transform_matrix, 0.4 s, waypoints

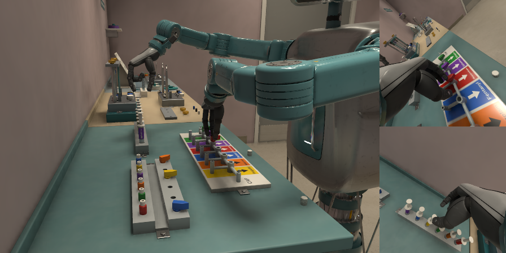R 632 -196 194, -2 24 -97, 100 10 0, 21, tips 15 22 124, 15 72 125, 6 44 74. L 415 -38 74, 0 -1 -100, -18 98 -1, 28, tips 15 -25 125, 24 -67 126, 6 -68 125. Base. Camera 573 833 335, -10 -96 -26, -99 10 0
right matrix: -0.093 0.995 -0.023 0.632 0.966 0.096 0.240 -0.196 0.241 0.000 -0.970 0.194; gripper: 0.021; thumb: 0.015 0.022 0.124; index: 0.015 0.072 0.125; middle: 0.006 0.044 0.074
left matrix: -0.983 -0.182 -0.003 0.415 -0.182 0.983 -0.006 -0.038 0.004 -0.005 -1.000 0.074; gripper: 0.028; thumb: 0.015 -0.025 0.125; index: 0.024 -0.067 0.126; middle: 0.006 -0.068 0.125
base: 0.000 0.000 0.000

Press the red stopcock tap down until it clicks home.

right matrix: -0.093 0.995 -0.023 0.632 0.966 0.096 0.240 -0.195 0.241 0.000 -0.971 0.194; thumb: 0.015 0.022 0.125; middle: 0.006 0.044 0.075
left matrix: -0.983 -0.182 -0.005 0.414 -0.182 0.983 0.000 -0.032 0.005 0.001 -1.000 0.053; index: 0.024 -0.068 0.126
